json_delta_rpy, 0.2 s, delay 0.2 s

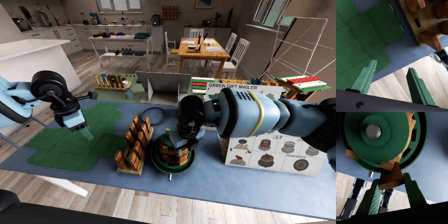R 418 -26 172, 1 0 -100, 54 -84 0, 39. L 423 366 221, 1 0 -100, -68 -73 0, 54. Base. Camera 184 10 586, 73 9 -67, 12 -99 0

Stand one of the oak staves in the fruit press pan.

{"right": {"position": {"x": 0.2, "y": -0.1, "z": -4.1}, "rotation": {"roll": 0.0, "pitch": 0.0, "yaw": -0.3}, "grip": 0.23}}
